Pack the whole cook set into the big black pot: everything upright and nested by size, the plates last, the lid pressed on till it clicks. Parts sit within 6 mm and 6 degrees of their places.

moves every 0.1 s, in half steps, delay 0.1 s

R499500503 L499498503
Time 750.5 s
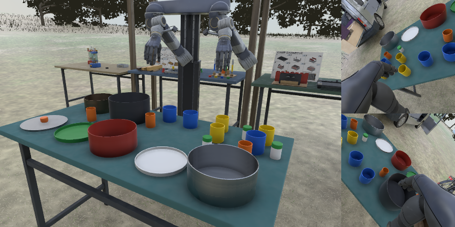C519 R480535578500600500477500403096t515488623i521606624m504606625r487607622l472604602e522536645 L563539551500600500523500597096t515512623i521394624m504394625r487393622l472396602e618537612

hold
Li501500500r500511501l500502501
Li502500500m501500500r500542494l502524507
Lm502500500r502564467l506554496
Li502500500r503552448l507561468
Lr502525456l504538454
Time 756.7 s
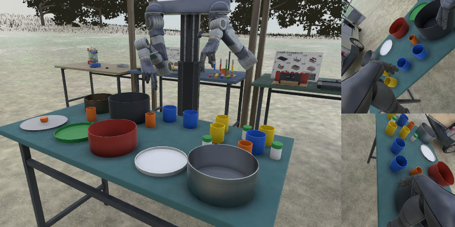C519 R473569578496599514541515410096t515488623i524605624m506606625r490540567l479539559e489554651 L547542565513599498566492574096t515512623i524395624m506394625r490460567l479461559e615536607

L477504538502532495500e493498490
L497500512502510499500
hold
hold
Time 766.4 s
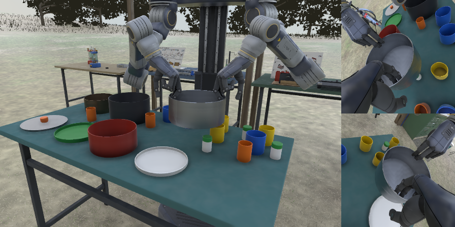C519 R495551453484599501598516489032t515524624i524571626m506571625r490540566l478539560e463544506 L552551446515599497598485487032t515476624i524429626m507429626r490460566l479461560e629535469

R467498556502498504500e463498544 L502500556m498520492
R472500531i498478493m500482493e478496524 L510500531i497522493
Ri498477493m499482493 L515502508
Rm499481493
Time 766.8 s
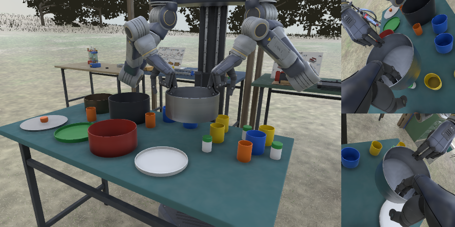C519 R492551462485599501598515491032t515524624i524571625m507570625r490540566l478539560e456544516 L549550457515599498598485489032t515476624i523429626m506429626r490460566l479461560e628538472

Li498523493m499520492
Ri497476493 L517502499499498494500
R480498505m498481493
Lm500520492
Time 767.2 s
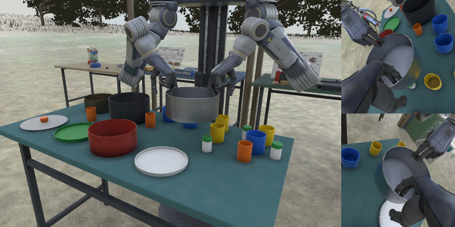C519 R493551462485599501598515491031t515524624i525571626m507570625r490540566l478539560e456544516 L549551457515599498598485489031t515476624i524430626m506430625r490460566l479461560e627538472

Li498523492
Ri496476492 Lm499521492
Li497523492
Li496523492 B500498495
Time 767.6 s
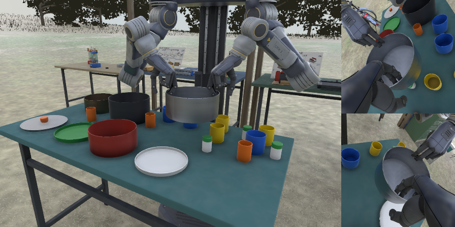C519 R493551462485599501598515491031t515524624i524570626m506570625r490540566l478539560e456544516 L549551457515599498598485490031t515476624i525430625m506430625r490460566l479461560e627538472

B498493482
Ri498475492 B495487465
B492481450
B491478441
